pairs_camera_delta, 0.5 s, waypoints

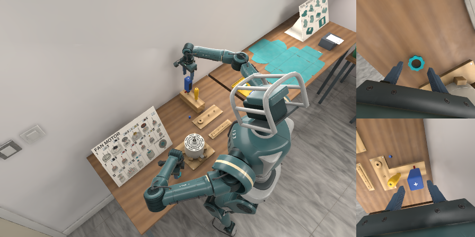R 66 -280 1558, 3 58 82, -65 -61 46, 58. L -6 309 1395, 3 58 82, 13 -81 57, 64. Base. Camera 2147, -4 -57 -82

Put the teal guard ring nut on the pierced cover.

R: position x=+0 y=+0 z=+0 | L: position x=+2 y=+17 z=+27 rotation rx=-0.1 ry=-0.1 rz=-0.2 | base forward=+0 left=+0 turn_left=+0.0
